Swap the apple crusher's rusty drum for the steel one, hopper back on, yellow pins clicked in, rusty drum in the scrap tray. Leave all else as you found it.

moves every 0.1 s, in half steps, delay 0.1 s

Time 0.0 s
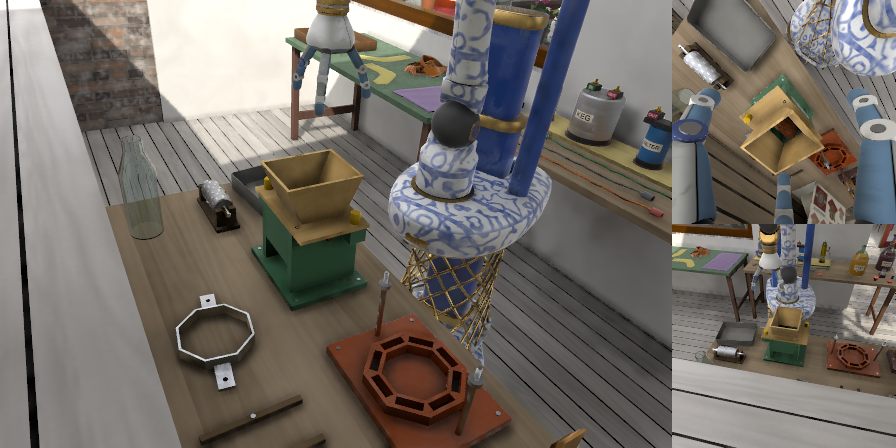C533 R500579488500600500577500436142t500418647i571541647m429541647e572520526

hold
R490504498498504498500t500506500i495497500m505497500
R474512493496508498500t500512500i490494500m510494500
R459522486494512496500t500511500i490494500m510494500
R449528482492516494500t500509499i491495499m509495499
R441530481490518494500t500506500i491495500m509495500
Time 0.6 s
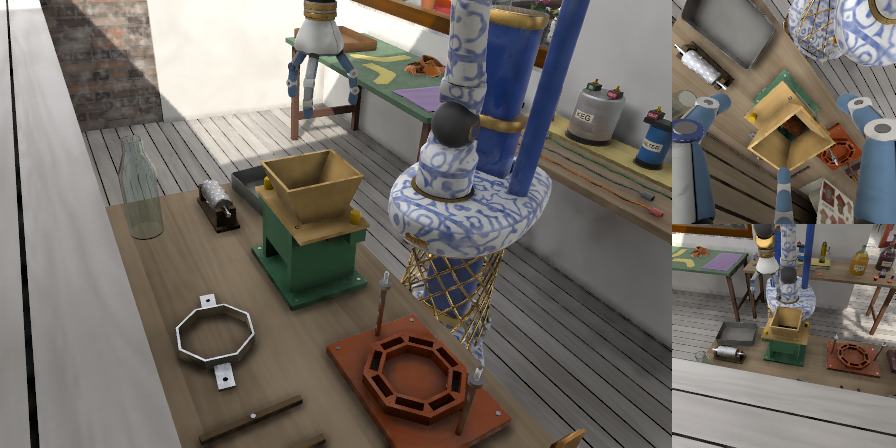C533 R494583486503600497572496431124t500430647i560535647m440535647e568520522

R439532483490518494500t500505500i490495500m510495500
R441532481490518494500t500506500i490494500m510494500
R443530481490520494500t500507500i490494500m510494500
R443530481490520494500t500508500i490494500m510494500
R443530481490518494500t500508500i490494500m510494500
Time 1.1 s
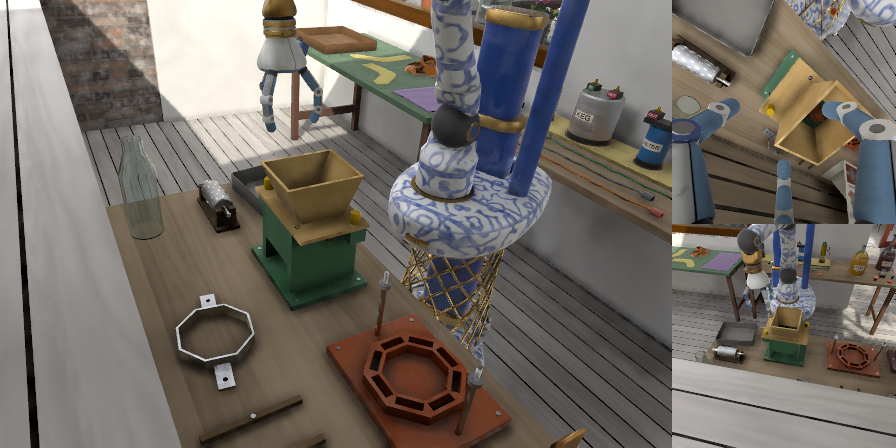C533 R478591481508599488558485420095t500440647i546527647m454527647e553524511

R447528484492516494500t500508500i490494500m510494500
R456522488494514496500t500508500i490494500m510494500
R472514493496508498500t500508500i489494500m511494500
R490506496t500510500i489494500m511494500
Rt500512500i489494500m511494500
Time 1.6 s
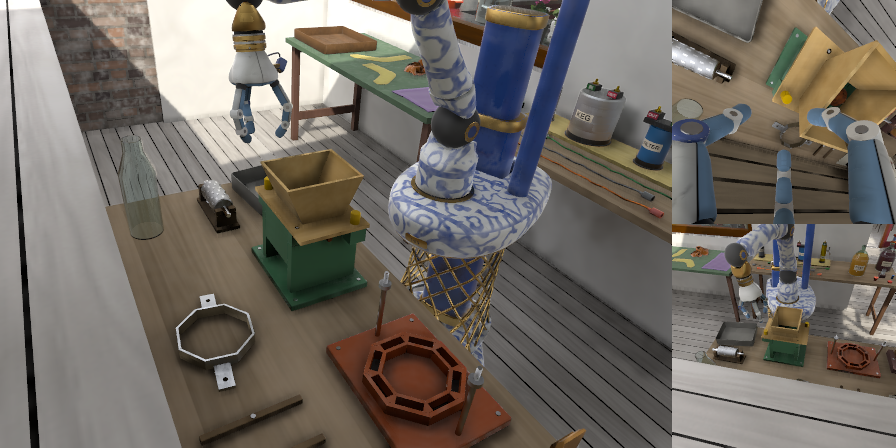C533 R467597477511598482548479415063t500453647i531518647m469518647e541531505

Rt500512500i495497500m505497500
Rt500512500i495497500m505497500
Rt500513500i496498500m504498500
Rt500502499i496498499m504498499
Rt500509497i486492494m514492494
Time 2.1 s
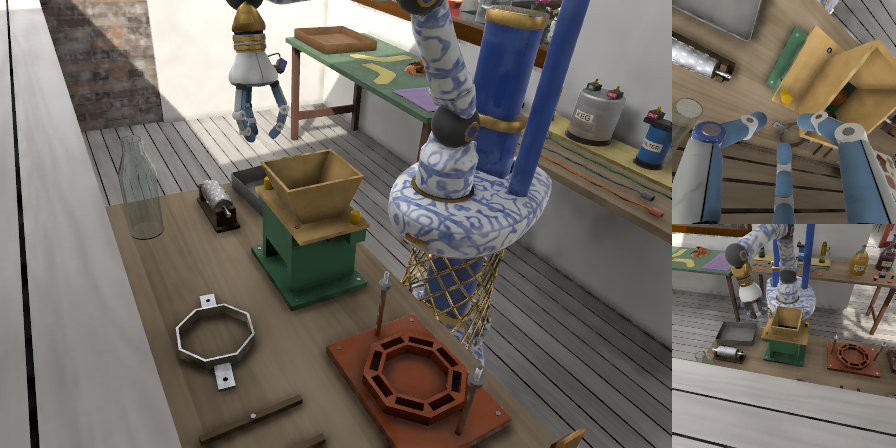C533 R467597477511598482548479415036t500472647i521513647m478513647e541531505

R500504500t500504500i500499500m500499500
R504518498t500506499i495497498m505497498
R508534496498502500500t500497501i506503502m494503502
R510548492t500500501
R512554493
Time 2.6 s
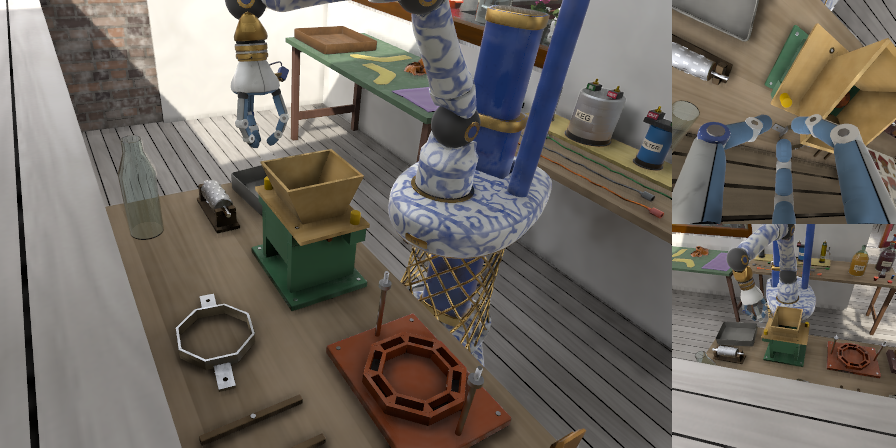C533 R469602477511598481547478415027t500475646i517510645m483510645e541530505

R510548492
R508532496i501501501m499501501
R504516498
hold
hold
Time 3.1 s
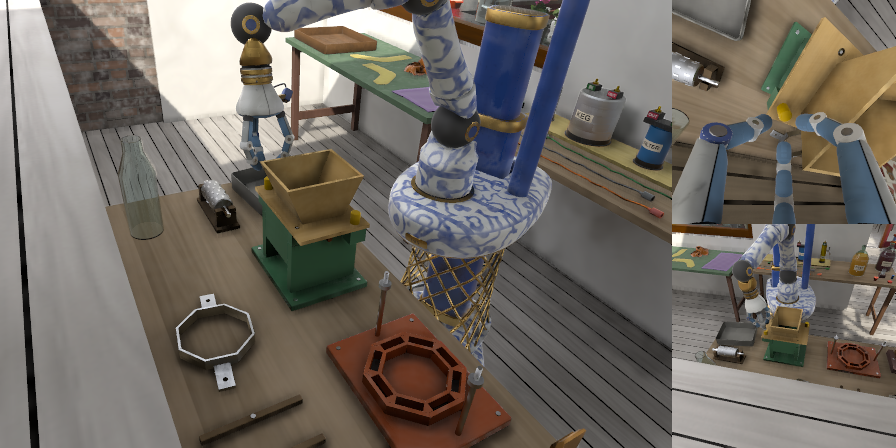C533 R471611475511597481547478415032t500476647i521512647m479512647e542530504

R504514496500502500500
R506528492
R507536488
R504536490t500503500i497498500m503498500
R504534494t500505500i495497500m505497500
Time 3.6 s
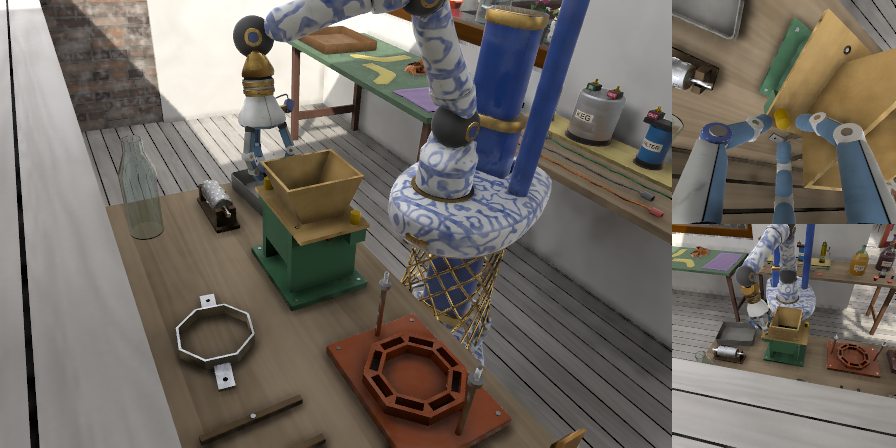C533 R472617473511598481547478414032t500476647i521512647m479512647e541531503

R502528496t500505500
R500516498t500505500i495497500m505497500
R500506500t500501500i495497500m505497500
Rt500499500i495497500m505497500
Ri500499499m505497499
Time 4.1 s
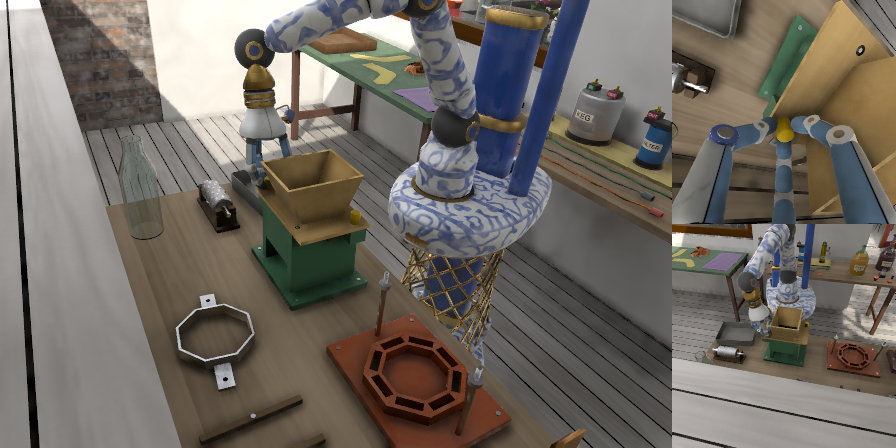C533 R472622473510598481547478414018t500483646i515509648m486508647e540531502

Ri500500499m505497500
Rt500503499i492495496m506497497
R500500498t500514493i478487487m519489487
R500490498t500524487i468481476m529483476
R500474500t500525486i468482475m529484475
R500456500t500521489i473485482m525487482
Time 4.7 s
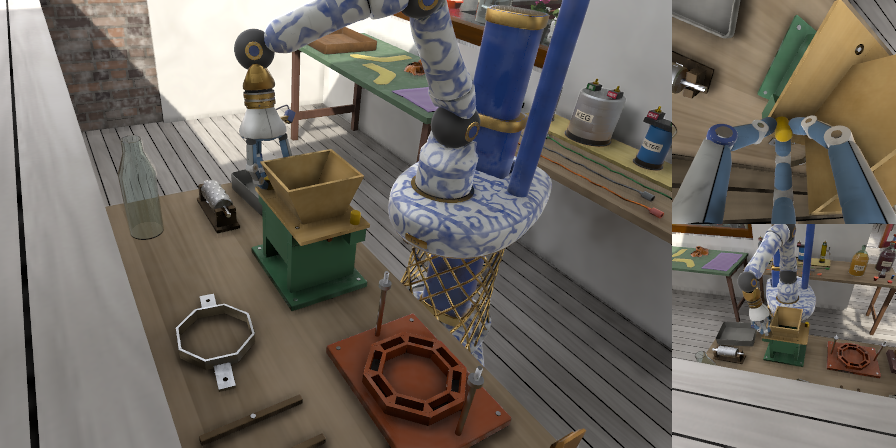C533 R472621473511598481547478414013t500483646i513507646m490504646e540532502

R502442500t500523487i471483478m527486478
R502428502t500525485i468481475m530484475
R502414506t500520489i474484481m524487481
R506402504500498500500
R516400497502498500500t500522487i471482478m527486478
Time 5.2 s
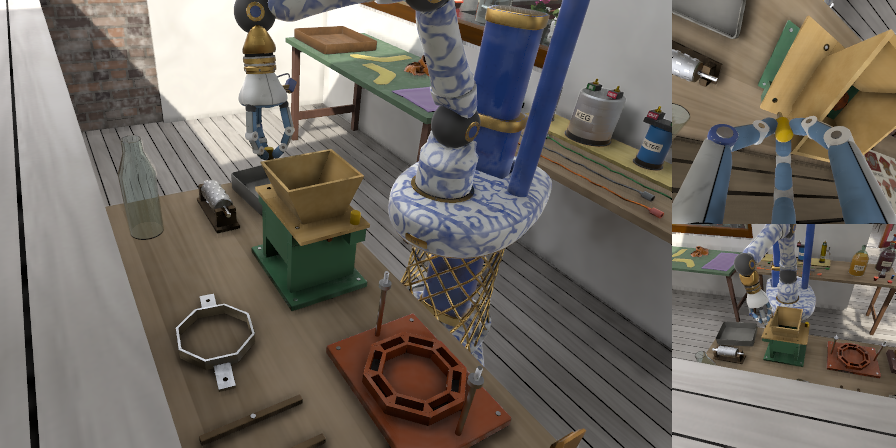C533 R472603473510598480547478414012t500483646i513508646m490505646e544529505

R541428472504494502500t500525485i469480475m530484475
R566458447506490504500t500526484i467480473m531483473
R581482434506490506500
R583494428506490506500
R581500428506488504500t500521488i473482480m525487480
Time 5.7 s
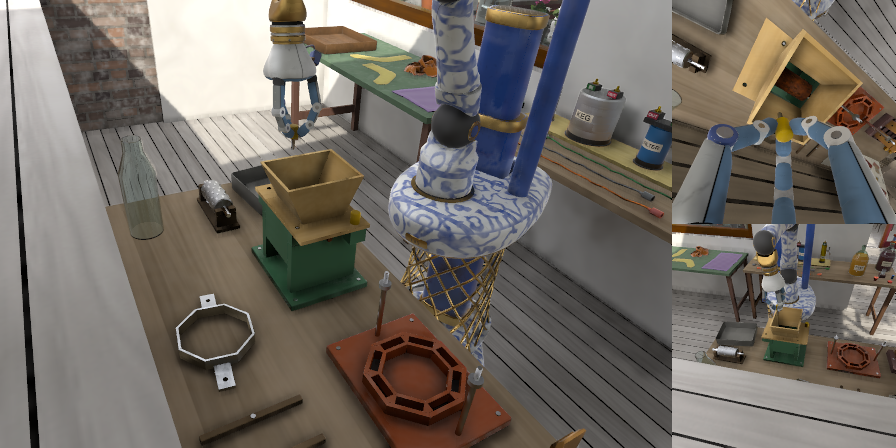C533 R487589462507599485553484417012t500484645i512508646m490505646e554525508

R581502428508488504500t500518490i476484483m523488484
R581508428508488506500
R581514426506488506500
R575526427506488504500
R569538427506490504500
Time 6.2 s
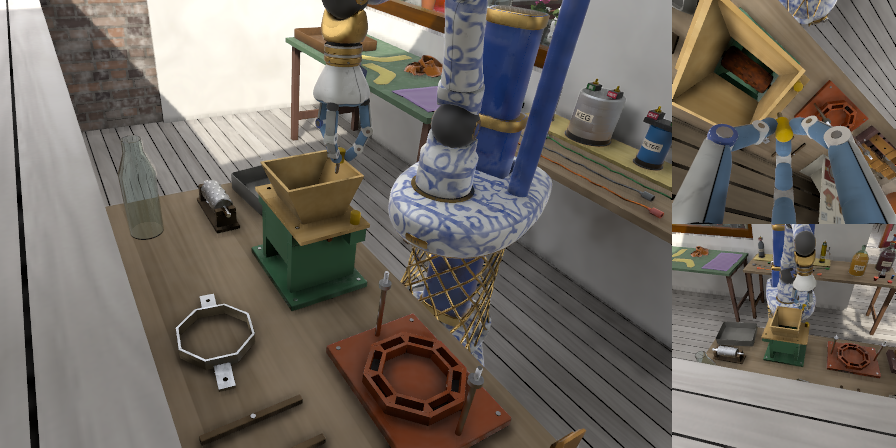C533 R508591443503600492563492422012t500483645i513508646m490505646e562523507

R567546427506490506500e514508463
R567550429506488506500t500520489i475483481m524487482
R567550429506488506500t500519490i476483483m523488484
R565550429504488506500t500520489i475482482m524487482
R565550429504488506500t500519490i476483483m523488484
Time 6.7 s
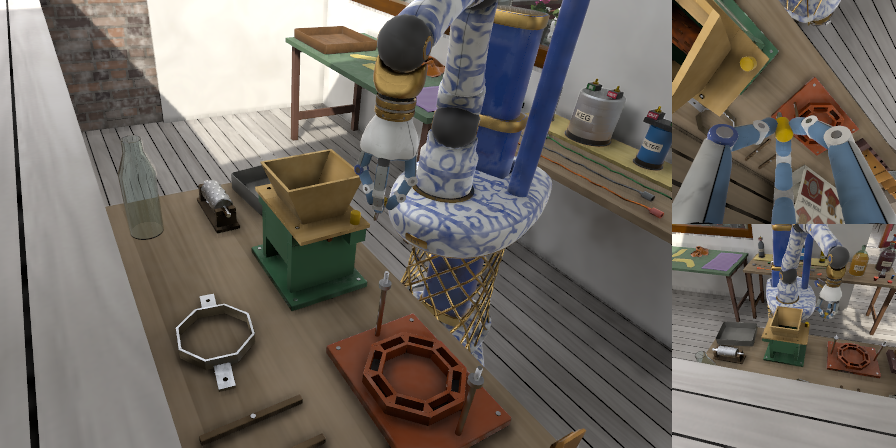C533 R526604424498600499571500429012t500483645i513507647m490505646e565526497

R565550429506490504500t500522488i473482480m525486481
R565550429506490506500t500521489i474482481m524487482
R565550429506488506500t500519490i476483483m522488484
R567550429506488506500t500522488i473482480m525486481
R565550427504490506500t500524485i470480476m528485477
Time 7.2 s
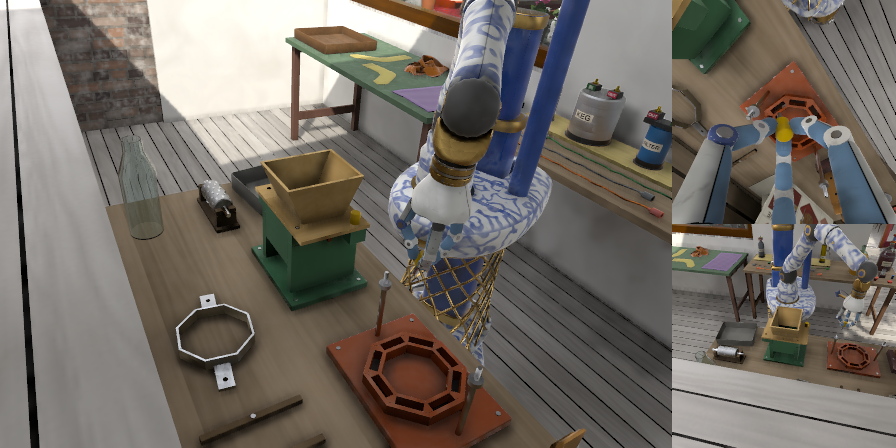C533 R543617405492600504577509437012t500483646i513507647m490505646e568533481

R567552429504488506500t500527483i468479472m531483473
R565554433506488506500i468479473m530483474
R548564448506490506500
R530572467504490504500e524548455
R513562485502492504500e517532473
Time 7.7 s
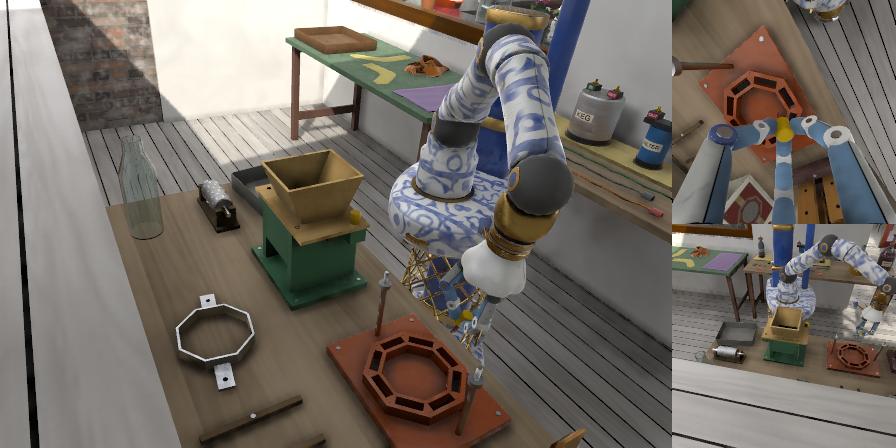C533 R558633388486599509582517446012t500484645i513507647m491505646e574548463

R504544494502494502500
R500522500t500524485i470479476m528485477
Rt500519490i477483483m522488484
hold
hold
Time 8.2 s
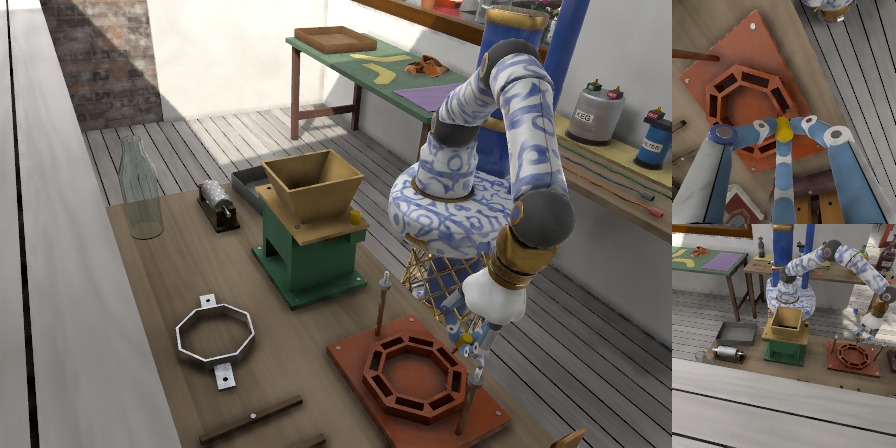C533 R559641387484598510584519449012t500484645i513507647m491505646e576553458

R502516500
R504532500504500500500
R504538500
R502534500t500515492i482487488m517491489
R498530502500502500500t500505498i493495497m506497497
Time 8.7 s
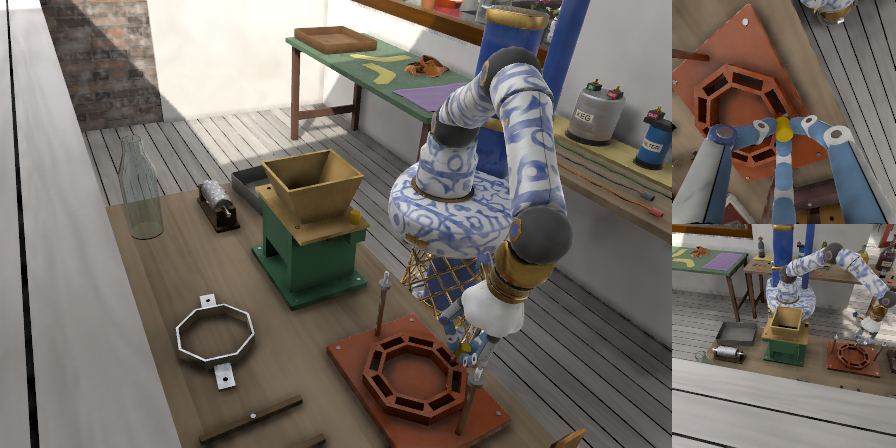C533 R560647387484598512584520450012t500483646i513507647m491505646e576556456

R496526502t500499500i501500500m499500500
R498516502t500499500i501500500m499501500
Rt500499500i501501500m499501500
Rt500498499i501501499m498501499
Rt500495500i505503500m494503500
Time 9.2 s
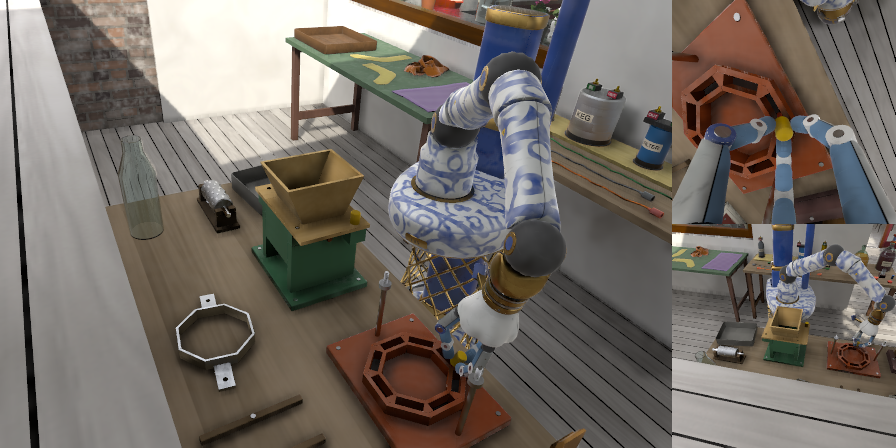C533 R559652388484598512584520449018t500481646i516509647m489506646e576558455

Rt500494500i505503499m492505500
Rt500496501
R500496500t500500501
R502482498t500502500
R504462498t500502500
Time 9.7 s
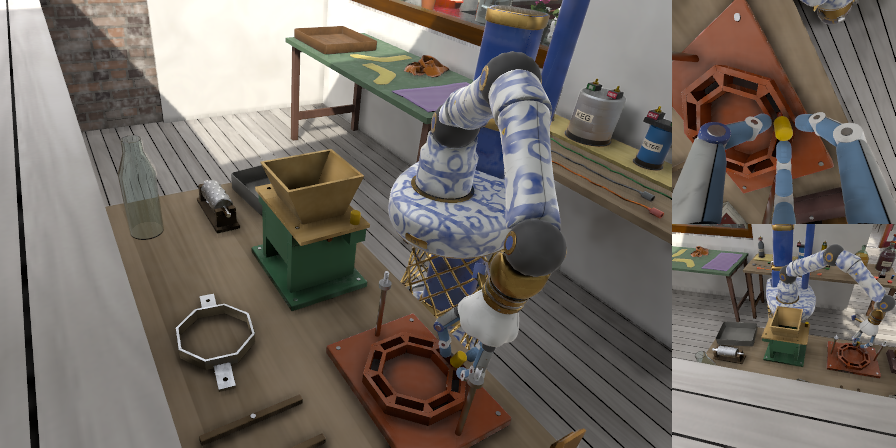C533 R559651388484598512584520449031t500476647i520511646m481511646e576558455

R502442504500510502500
R498428510500520504500i499500500
R491426518498528504500
R487432525496534504500
R481438531496538506500
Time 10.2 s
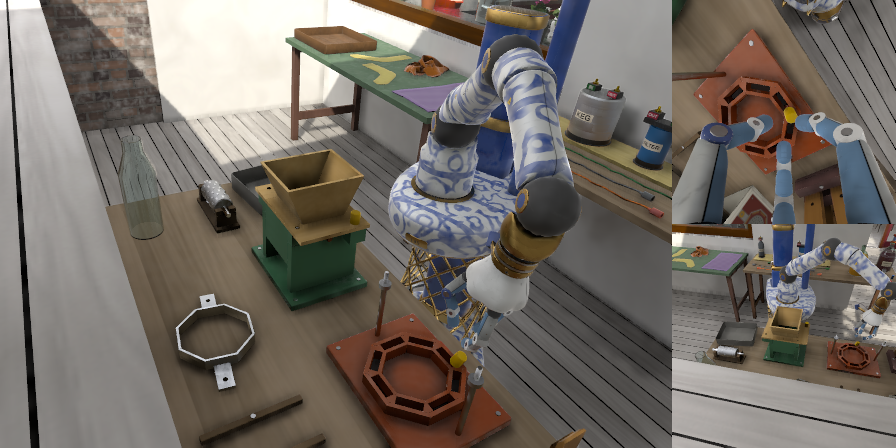C533 R559635390484598513574521436030t500477646i520512646m480511646e576552459

R476444535498538506500
R470452539498538504500
R464458542498536504500
R460464546498536506500
R458468548498538506500
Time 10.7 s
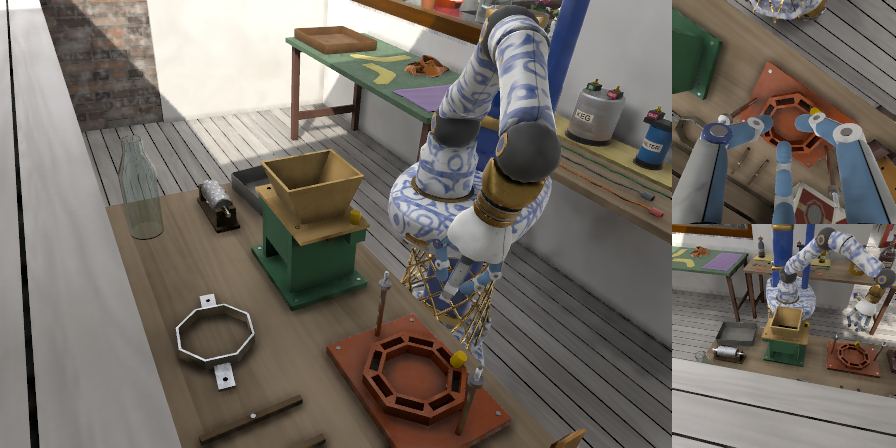C533 R551622400484598515548521414030t500477646i520511646m480511646e576542468

R454470550498538504500
R454470552498538504500
R454472550498536506500
R454470550498536506500
R454470550498538504500e499480530
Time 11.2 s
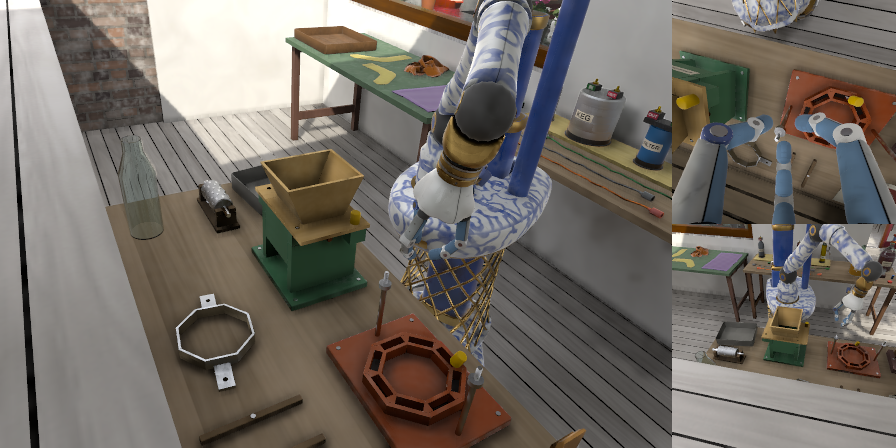C533 R539614413485597517515519403030t500477646i520511646m480511646e573535478

R454470552498538504500
R456472550498536506500
R454472550498536506500
R454474550498538506500
R456480552498538506500
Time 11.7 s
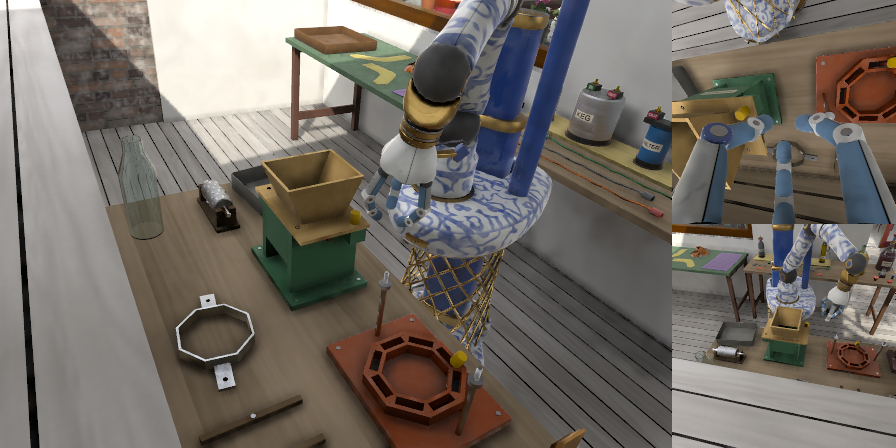C533 R527606427487597519480516403030t500477646i520511646m480511646e572529486

R460494552496536506500
R464510552496536504500
R472518547498530504500
R480516535500522504500
R489510518500512502500
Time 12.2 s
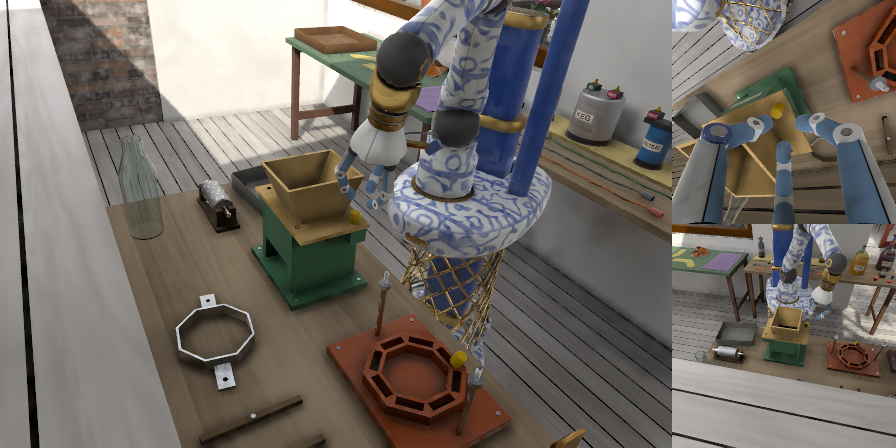C533 R518607440489598519451512413030t500477646i520511646m480511646e570526493

R496504506
hold
hold
R498516506
R493534512
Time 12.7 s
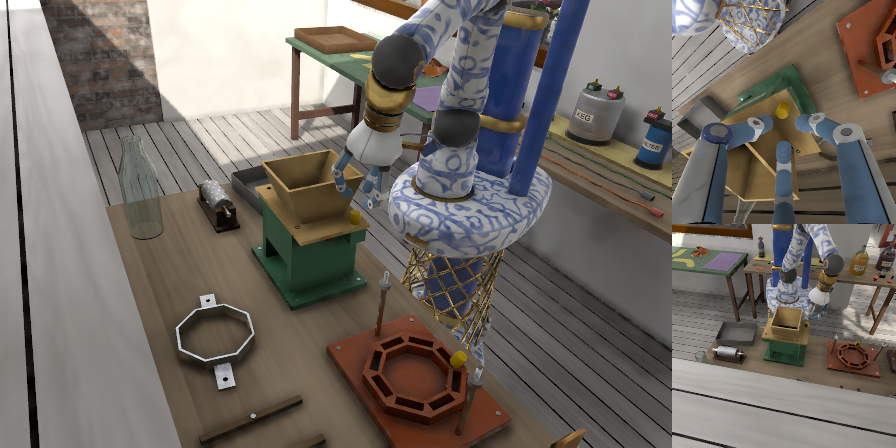C533 R517608442489597519448511415030t500477646i520511646m480511646e570526494

R491544514
R493546512t500503500i498499500m502499500
R496542508t500505500i497498500m504498500
R498534504i496498500
R500520502t500505500i496498500m504498500
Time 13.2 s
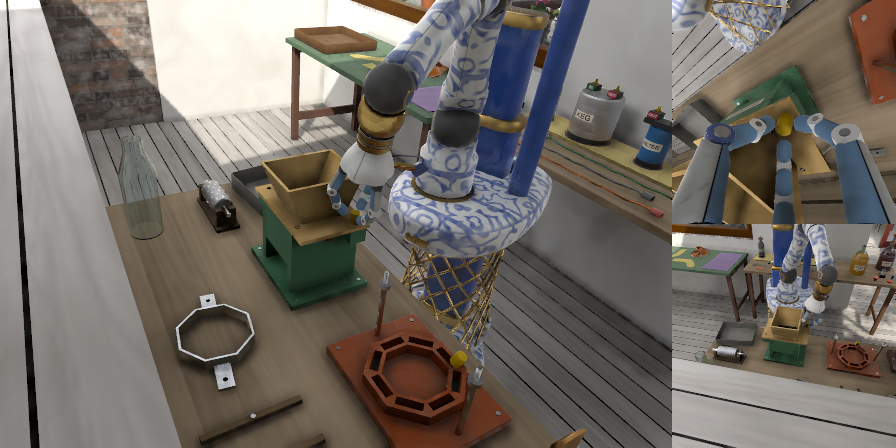C533 R516619444489597520448512415024t500481647i518510646m483510646e569527492

Rt500505500i496498500m504498500
R500500500t500499500i496498500m504498500
Ri496497500m504498500
Ri501500500m504497500
Rt500507498i493496497m506496497
R500498502t500518492i480489487m519489487
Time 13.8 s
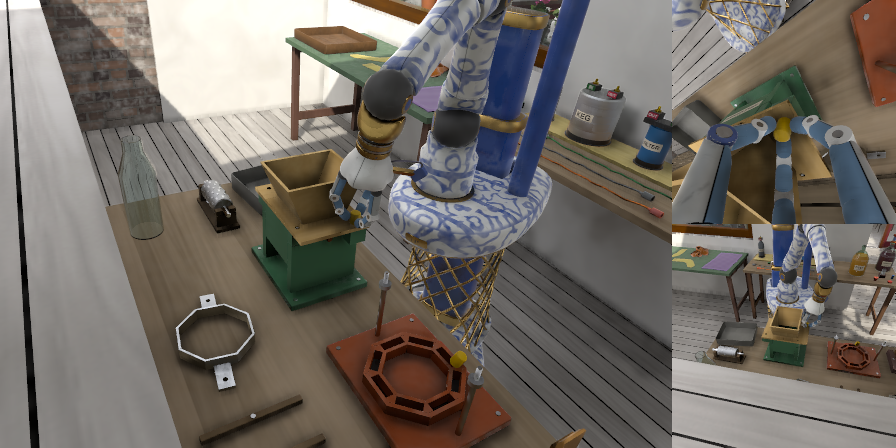C533 R516621444489597519448511415018t500481647i515508647m487507647e569527492

R500488500t500522489i474485482m524487482
R500474500t500520489i476486483
R500458500t500522488i473484480m525484480
R502452498t500524485i470482476m528482476
R513458485496506500500t500526483i468481472m530481473
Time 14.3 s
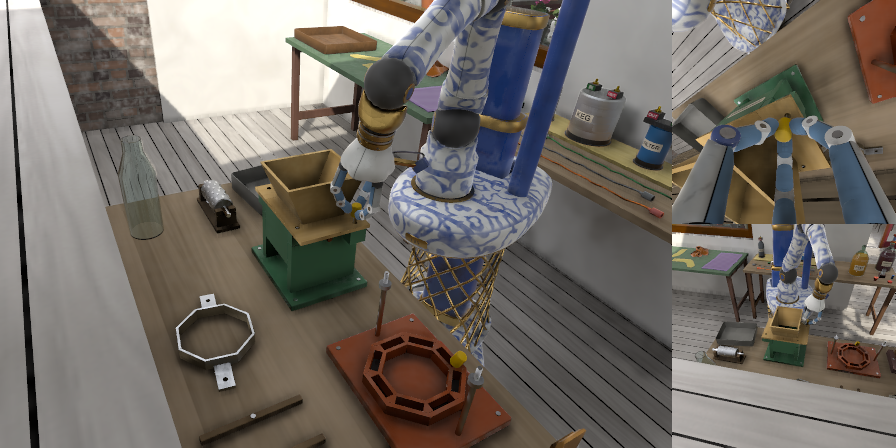C533 R516615444489598519448511415013t500485646i513508646m489507646e569526493

R530472465492510498500t500521488i473484480m525485481
R546496446490514498500t500518490i476486483m521486484
R555522434486518495500
R561536427484520495500t500520489i475485482m523485483
R561536427482520495500t500523486i472484478m526484479
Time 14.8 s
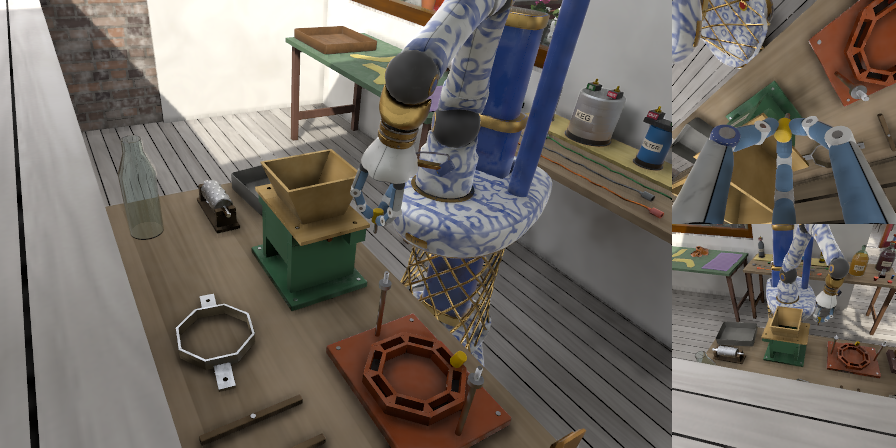C533 R526614432493599512439505421013t500485646i512508646m489507646e571527492

R563536427482520495500t500525484i469482475m529483476e519516469
R563536427482520495500t500526483i468481473m530482474
R563536427482520495500
R561536427482522495500
R563538427482520495500
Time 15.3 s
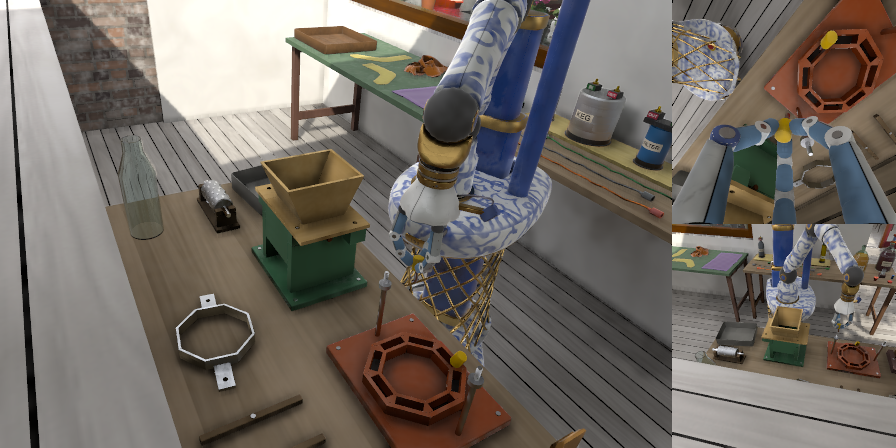C533 R542623412497600498425497434012t500485645i512508646m489507645e575531484

R559542431482520495500
R544556450482520495500
R525566469484518495500
R513558487488514495500
R504544496490510498500
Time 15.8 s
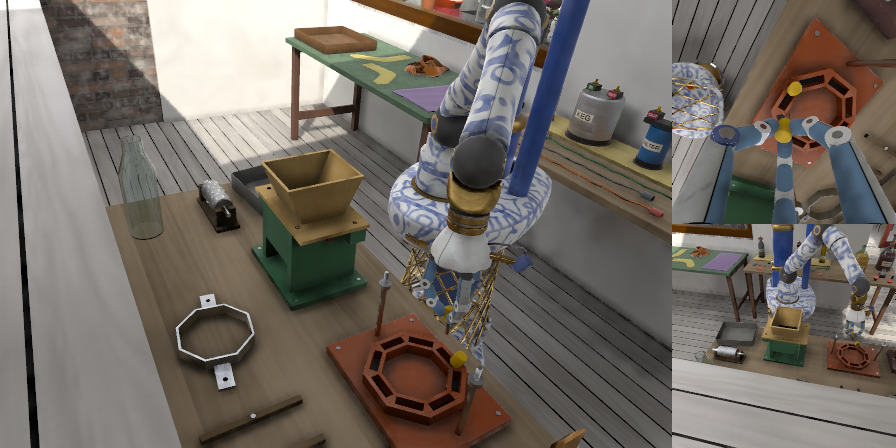C533 R554637398500599485415492449012t500485645i512508646m489507645e579536476

R500522502
R498508502t500523486i470483476m527483478
Rt500518490i476486483m521486484
hold
R500502502
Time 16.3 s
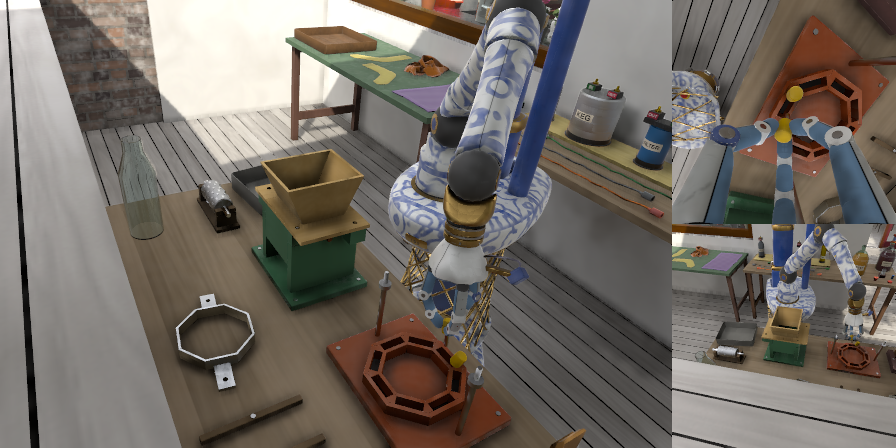C533 R554642398500598481413491452013t500485646i512508646m489507646e579537475

R498512506496500498500
R494526508494498496500
R494530504494498496500
R498530500t500514493i481489488m517489489
R500528498t500505498i493496497m506496497
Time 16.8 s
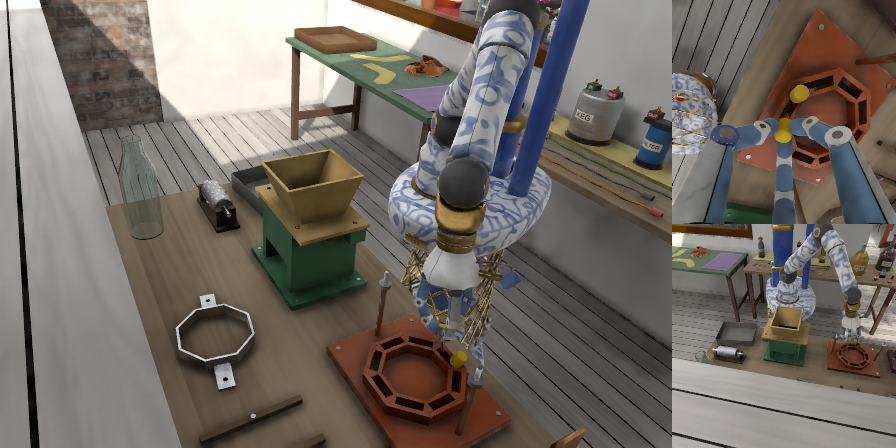C533 R553647399502598478413491451013t500485646i512508646m489507646e577537475

R500526498t500499500i501500500m499500500
Ri501501500m499501500
R498504500t500499499i501501499m499501499
Rt500498499i501501499m499501499
Rt500495500i505502500m495503500
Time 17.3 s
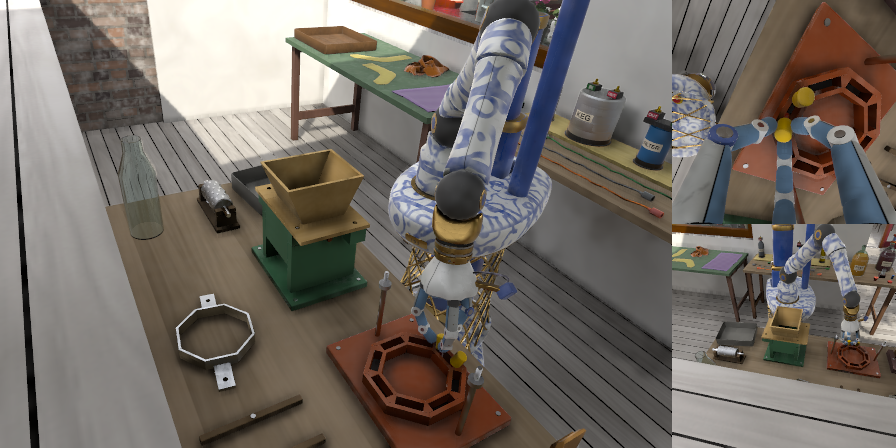C533 R553651399502598478413491451018t500482646i514510646m487508646e576539472

Rt500494501m494503501
R500496502t500497501
R500482506
R500464510500502500500i501500500
R497444516502508500500m499500500
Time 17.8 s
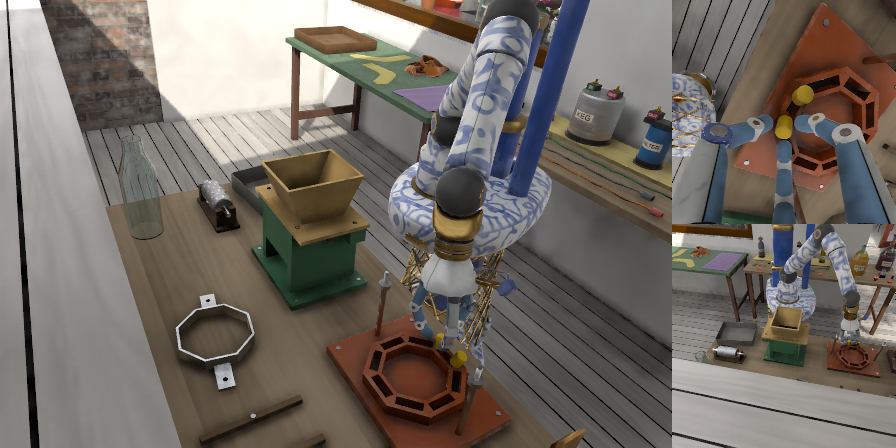C533 R553649399502598478413491451029t500477646i519511646m481511646e576538473

R493430522504516502500
R489428526506526504500
R485432525506534504500e528478535
R481438525508536504500
R477440527508536506500t500498500i502501500m498501500
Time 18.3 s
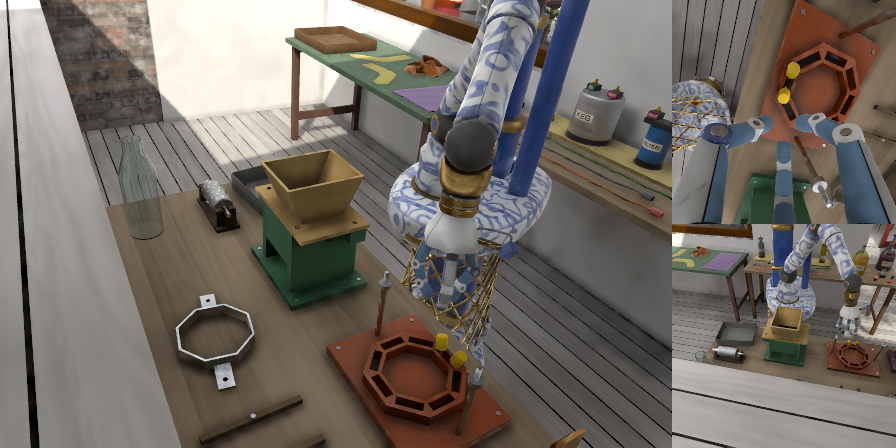C533 R550631405496598481405490470029t500478647i520511646m480511646e580531483

R469446529508536506500
R463450530508536504500m499501500
R457456530508536504500
R453460530508536506500
R451460530508536506500
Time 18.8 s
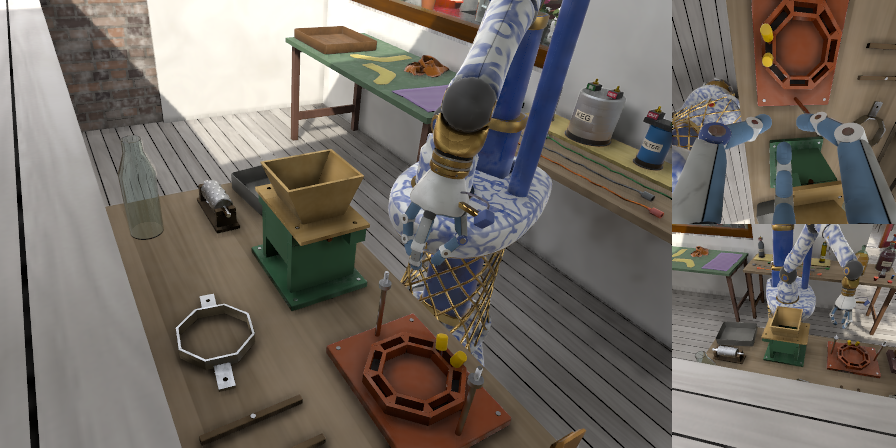C533 R541618413487599491401487502033t500476647i521512647m479512646e582528489

R449462532508536504500
R447462532508536504500
R447462532508536506500
R449462530508536506500
R449462532508536504500
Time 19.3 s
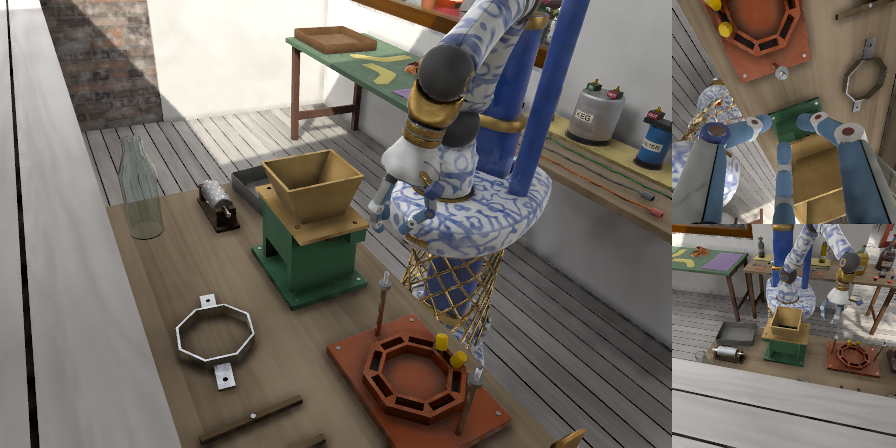C533 R527607422481598502407481533033t500476647i521512647m479512646e581528489

R447462532508536504500
R447462530508536506500
R449464530508536506500
R450466534508536504500
R452478538508536504500
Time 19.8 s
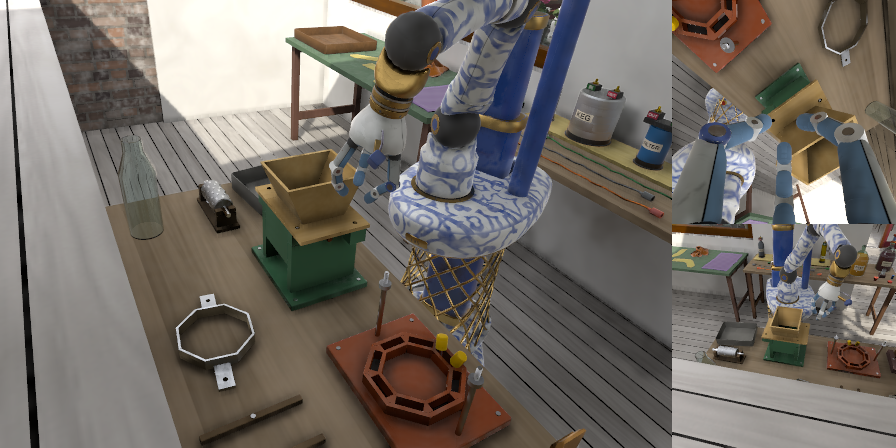C533 R513597431480597515424475560033t500476647i521512647m479512646e578530485

R456490542508536506500
R460504548508536506500e495510484
R464512552506534504500e497508486
R472516547506528504500e494508490
R480514535506522504500
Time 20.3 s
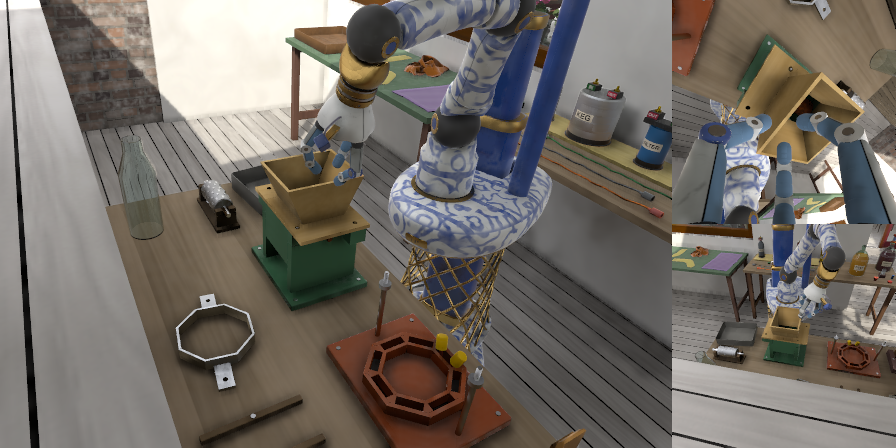C533 R502597443483595527448468579033t500476647i521512647m479512646e575533480

R489508520
hold
R500498500500500500500
hold
R500502500
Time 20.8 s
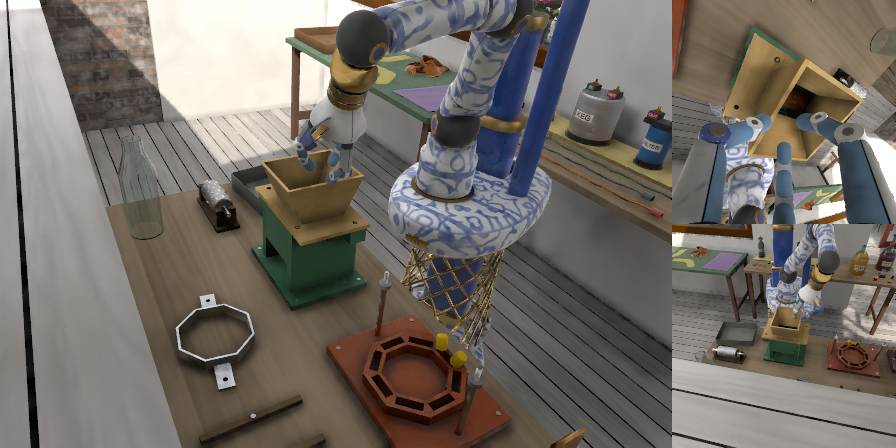C533 R500598447483594530454466582033t500476647i521512647m479512646e574534480

R500514504
R500528506
R500544506
R500556502
R500556500
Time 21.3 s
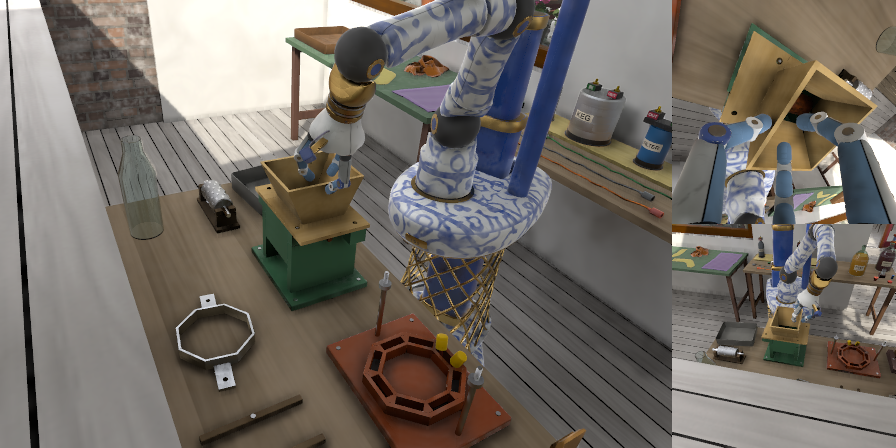C533 R500606448483594530454466582033t500476647i521512647m479512646e575534479

R500550498t500503500i498499500m502499500
R500540498t500505500i496498500m504498500
R502528498t500505500
R502514498t500505500i496498500m504497500
Rt500505500i496497500m504497500
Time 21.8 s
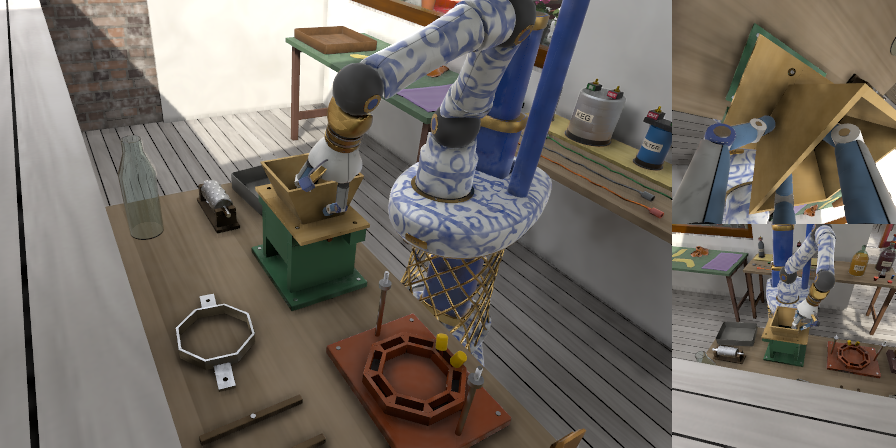C533 R501616448483594530454466582025t500480647i518511647m482511646e575536476

R500500500t500505500i496497500m504497500
Rt500503500i496497500m504498500
Rt500499500i495498500m504498500
Ri495498500m504498500
Ri495498500m504497500
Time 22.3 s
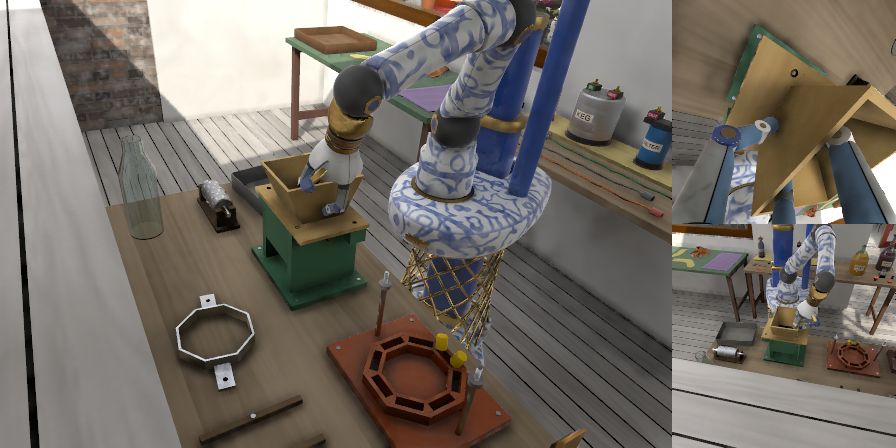C533 R501617448483594530454466582014t500484647i512507647m488507647e575536476

Ri495497500m504497500
Ri495497500m505497500
Ri495497500m505498500
Rt500501499i497498499
Rt500512495i486492491m514492491
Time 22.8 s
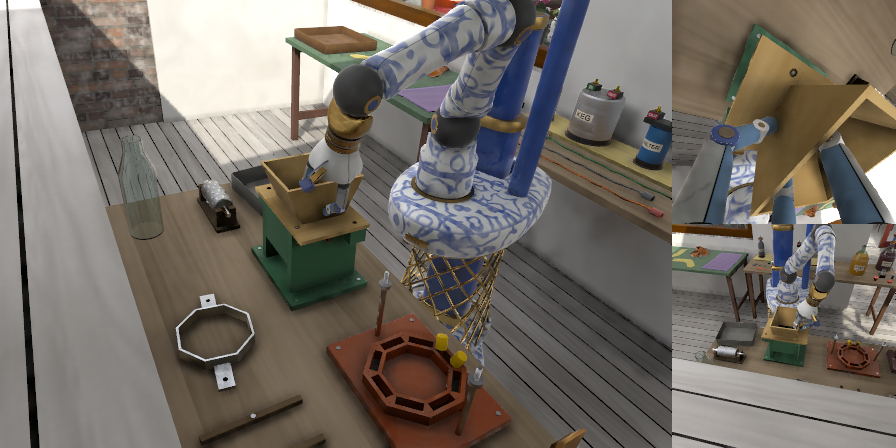C533 R501617448483594530454466582006t500483647i507504648m493504648e575536476

Rt500522489i475485479m525486479
Rt500528482i468482468m532482468
R500496500t500526483i468482469m531483470
R500484500t500526484
R500470500
R500452502
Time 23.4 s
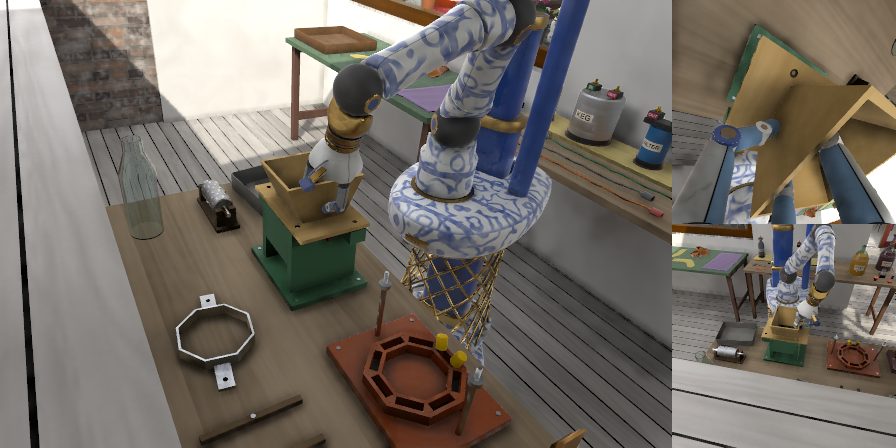C533 R501616447484594530454466582000t500487645i505502646m495502646e575536476

R502438498500498500500m531483471
R513440483502486500500
R524452467502474500500
R530474455502468500500
R532490451500464500500
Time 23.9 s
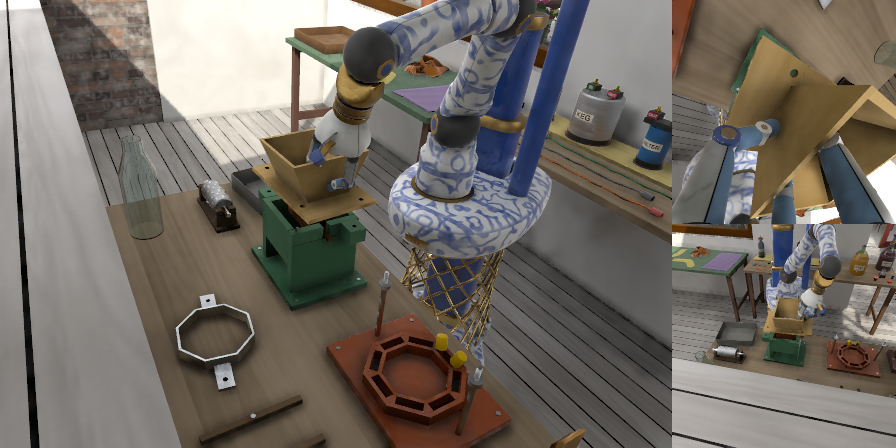C533 R503603444481594528446466577000t500487645i505503646m495503646e576533480

R534498449500464500500
R534498449500464500500
R532500449500464500500
R532500451500462500500i468483470
R534498451500462500500
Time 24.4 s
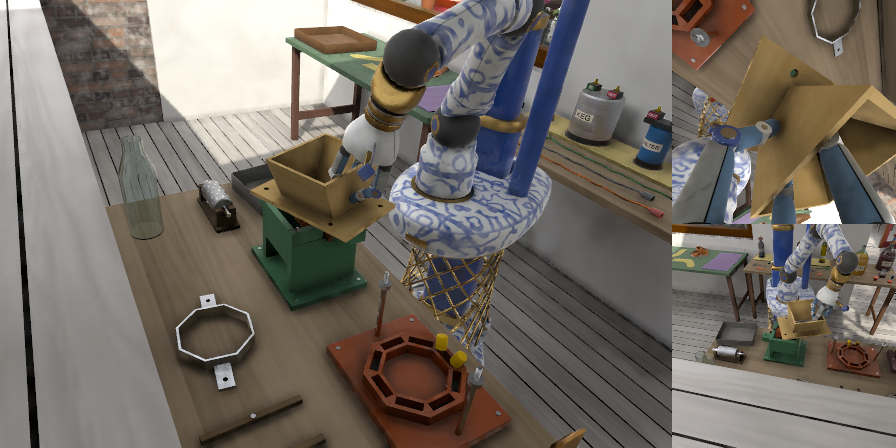C533 R511602430473594520424467556000t500487645i505503646m495503646e579533481

R534496451500464500500
R532498451500464502500
R532498451500464502500
R534498451500464500500
R532498451500464500500
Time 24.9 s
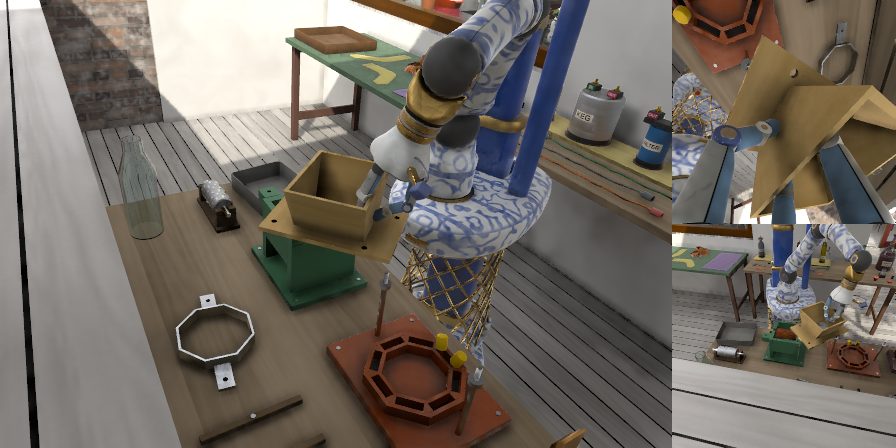C533 R520602417468594511410466527000t500487645i505503646m495503646e582533480

R532498451500462500500t500526484
R532496449498462500500
R532496451498464500500
R532498451500464500500
R532498451500462500500m531484471
